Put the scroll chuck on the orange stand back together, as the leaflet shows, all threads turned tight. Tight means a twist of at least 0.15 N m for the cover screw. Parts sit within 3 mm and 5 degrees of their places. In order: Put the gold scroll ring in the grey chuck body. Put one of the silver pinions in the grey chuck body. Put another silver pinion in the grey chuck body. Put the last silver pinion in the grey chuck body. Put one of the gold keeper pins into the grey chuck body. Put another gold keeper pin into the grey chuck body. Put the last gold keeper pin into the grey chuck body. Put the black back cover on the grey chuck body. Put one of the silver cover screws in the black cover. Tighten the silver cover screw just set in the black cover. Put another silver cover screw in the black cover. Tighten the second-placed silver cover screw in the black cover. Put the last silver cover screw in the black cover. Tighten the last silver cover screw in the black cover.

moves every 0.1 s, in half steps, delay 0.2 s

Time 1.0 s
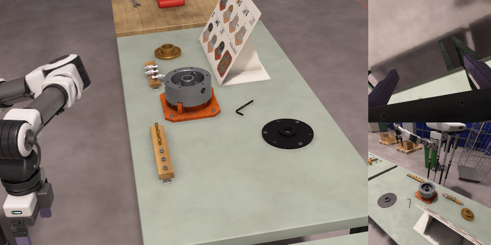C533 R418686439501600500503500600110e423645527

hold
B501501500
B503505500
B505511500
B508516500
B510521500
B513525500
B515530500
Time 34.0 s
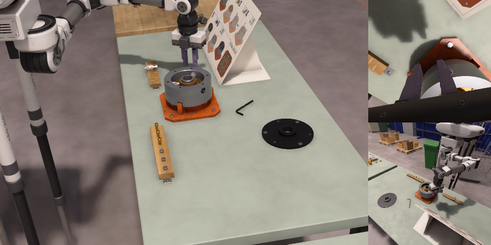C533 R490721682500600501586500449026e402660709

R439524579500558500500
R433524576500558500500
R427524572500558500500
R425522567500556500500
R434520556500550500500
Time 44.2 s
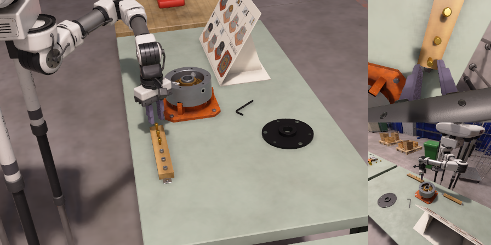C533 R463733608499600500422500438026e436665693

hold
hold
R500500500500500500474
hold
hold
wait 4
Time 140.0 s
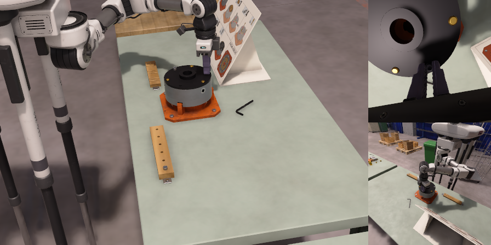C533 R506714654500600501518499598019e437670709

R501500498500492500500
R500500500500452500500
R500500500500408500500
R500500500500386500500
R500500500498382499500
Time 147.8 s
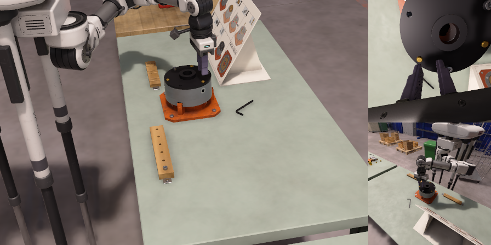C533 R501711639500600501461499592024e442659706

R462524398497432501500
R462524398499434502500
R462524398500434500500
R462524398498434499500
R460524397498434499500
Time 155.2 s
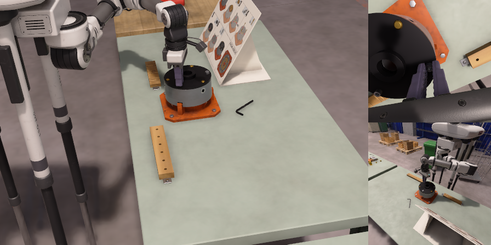C533 R483714635500600501463501407011e434666710

R502504497500620500500e500496500
R502504497500618500500
R501504498499618502500
R501504498499620502500e496496502
R501504498499620502500e498488499
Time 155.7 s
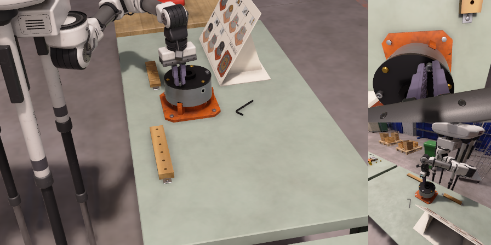C533 R483714635500600501401500489011e435669710

R501504498500618500500
R501504498499618502500e503510499
R499504497499620502500e498488499
R499504497500620500500
R501504498500620500500
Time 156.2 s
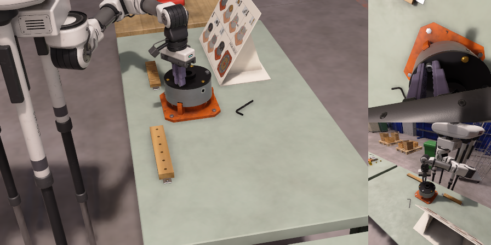C533 R484714635500600500454500589011e435667710

R501504498502618501500e499492502
R500504500502610501510
R500504500500570500507
R500504500500528500500
R500502500
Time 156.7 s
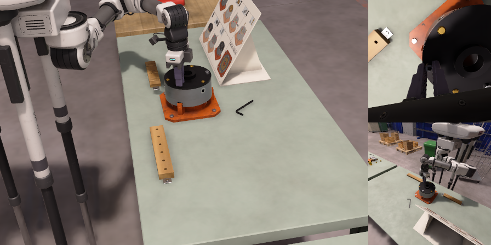C533 R484714635500600501542500591012e435668710

R500498500500492500500
R500498500500452500500
R500500500500408500500
R500500500500386500500
R500498500500382500500
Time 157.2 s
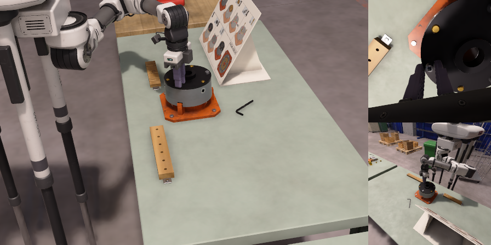C533 R484715635500600501525499597019e434665710

R500500500500382500500e490456496
R500500500498382499500
R500498500498384499500
R500498500500384500500
R501500498500382500500
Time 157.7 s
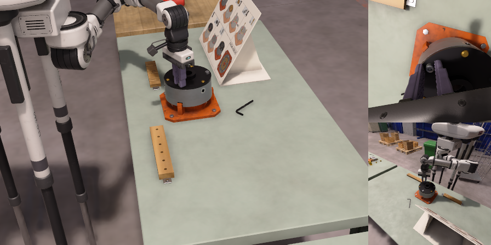C533 R484715635500600500426500567019e432655709

R499500497498382499500
R498500499498382499500
R500500500500382500500e495480497
R502498501500382500500e500498500
R500498500500384500500e500500500
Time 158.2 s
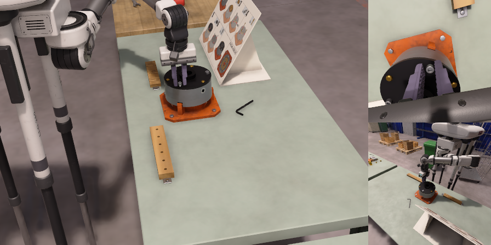C533 R484714635500600500406500465019e430646707

R500500500500384500500e501506503
R500500500500382500500
R500500500500382500500e499502502
R500498500501382498500e499500502
R500500500501382498500e500506504
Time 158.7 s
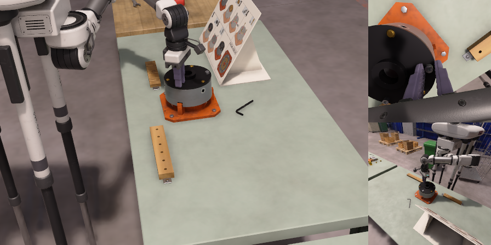C533 R484714635500600500488500401019e430645707

R500500500500382500500e500498500
R500500500498382499500e497500501
R500498500500382500500e500500500
R500498500500384500500
R500500500500392500482e495470490
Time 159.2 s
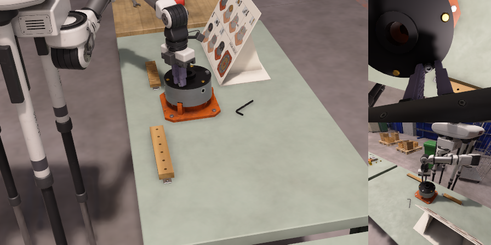C533 R484714635500600500582500443019e430646707

R500500500500430500500
R500500500500474500500
hold
hold
hold
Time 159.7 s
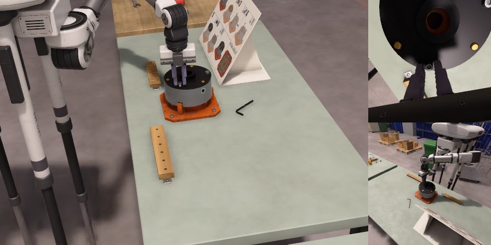C533 R483714635500600501600500503011e429641705

R500500500500508500500
R500500500500548500500
R502500501500592500500
R502500501500614500500
R503500499500618500500
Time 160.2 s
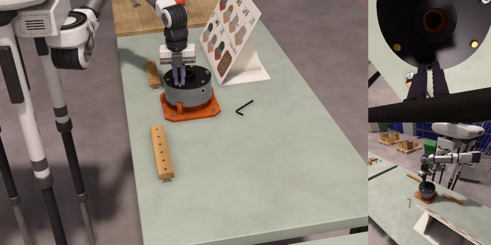C533 R483714635500600501598500479011e430645706

R503500499500618500500e513548510
R503500499500618500500
R503500499500618500500
R504500500498618499500
R504500500498616499500
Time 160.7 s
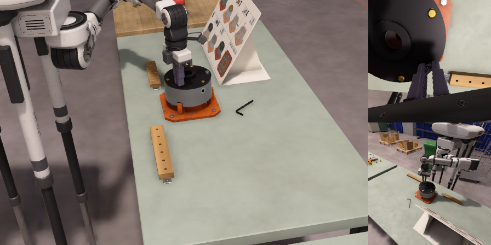C533 R483714635500600501527501404011e432656709

R504500498500616500500
R504500498500618500500
R504500498498618499500
R504500498498618499500
R502500497498618499500e502516501
